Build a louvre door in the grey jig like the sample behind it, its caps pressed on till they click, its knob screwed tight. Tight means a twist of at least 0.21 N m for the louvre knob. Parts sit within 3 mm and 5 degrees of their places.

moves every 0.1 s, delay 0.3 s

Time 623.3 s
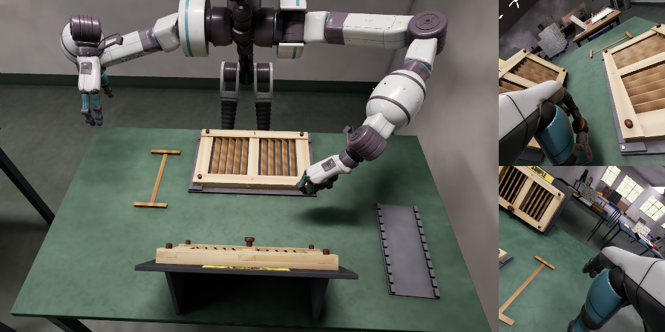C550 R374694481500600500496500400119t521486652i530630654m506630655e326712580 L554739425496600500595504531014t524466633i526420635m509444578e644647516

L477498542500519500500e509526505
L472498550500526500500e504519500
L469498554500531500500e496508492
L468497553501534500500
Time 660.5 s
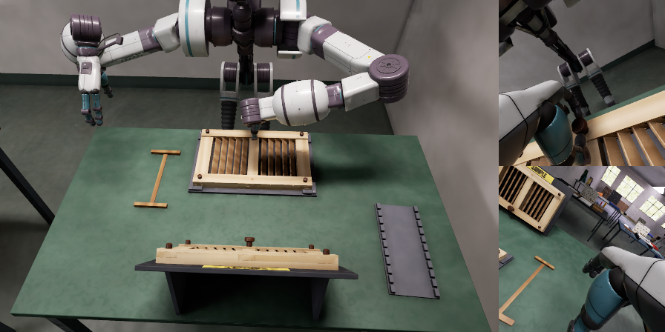C550 R374694481500600500496500400119t521486652i530630654m506630655e326712580 L504750510501600505514505401018t523468633i528416635m509444586e608662477

Lt499492498
Lt497492498i503508498
Lt496492498i504508498
Lt495491497i505509497
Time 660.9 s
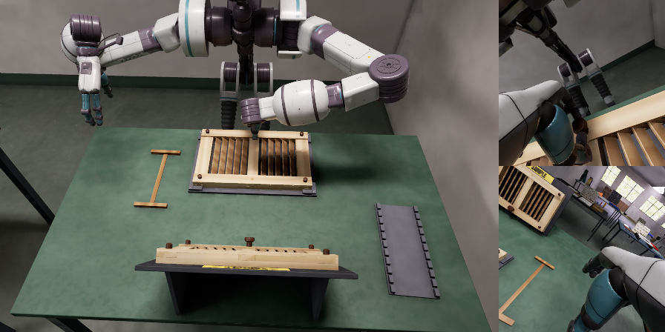C550 R374694481500600500496500400119t521486652i530630654m506630655e326712580 L504750510501600505514505401014t524466633i527420635m509444586e608662477

Lt495490498i505510497
Lt495489498i504510497
Lt496489498i503510497
Lt498489498i502510497
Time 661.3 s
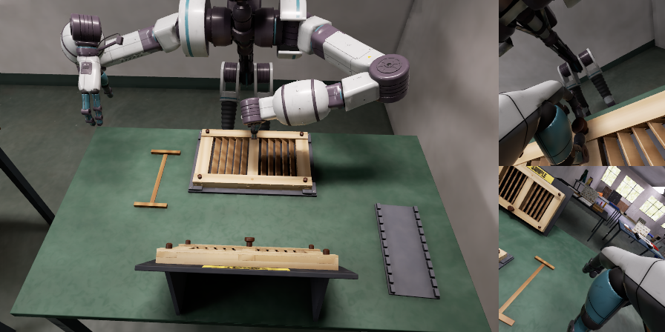C550 R374694481500600500496500400119t521486652i530630654m506630655e326712580 L504750510501600505514505401012t518465633i532421636m509444586e608662477

Lt497497500i504503500
Lt496501500i503499500
Lt496503500i502497500
Lt499504499i500496499
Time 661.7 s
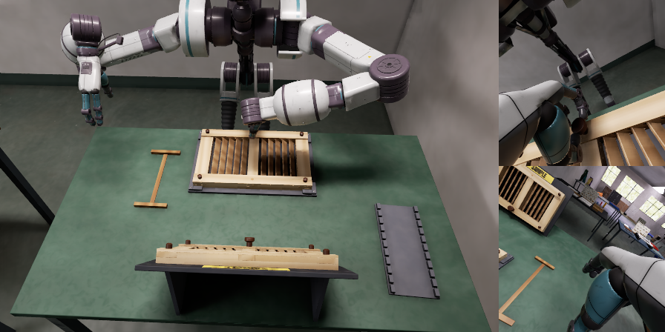C550 R374694481500600500496500400119t521486652i530630654m506630655e326712580 L504750510501600505514505401005t510461634i540425636m509444586e608662477

Lt507505500i495494500
Lt513505500i488493500
Lt516504500i486494500
Lt511501499i489498499
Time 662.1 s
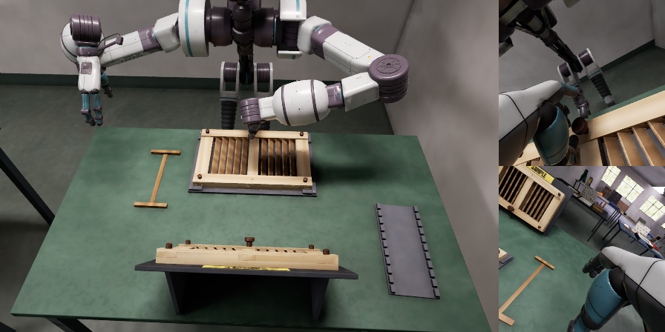C550 R374694481500600500496500400119t521486652i530630654m506630655e326712580 L504750510501600505514505401010t507464633i542422635m509444586e608662477

Lt506497499i495504499
Lt502493498i499509498
Lt501491498i500510498
Lt499492498i501508498
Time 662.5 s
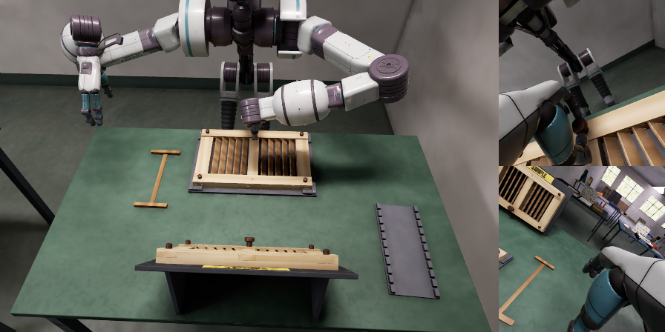C550 R374694481500600500496500400119t521486652i530630654m506630655e326712580 L504750510501600505514505401017t524468633i527416635m509444586e608662477

Lt498493498i503508498
Lt496492498i504508498
Lt495492498i505508497
Lt495491498i505509497
